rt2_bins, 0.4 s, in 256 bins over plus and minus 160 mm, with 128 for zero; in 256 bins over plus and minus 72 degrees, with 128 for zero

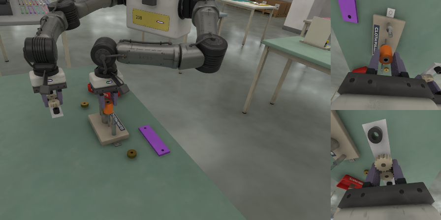R 667 -12 118, 0 0 -100, 86 -51 0, 32. L 576 147 129, 0 0 -100, 86 -51 0, 30. Base. Camera 1062 594 539, -75 -36 -55, -48 87 9

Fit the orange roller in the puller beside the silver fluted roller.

0 128 128 128 128 128 128 255 128 128 123 128 128 128 254 128 128 128
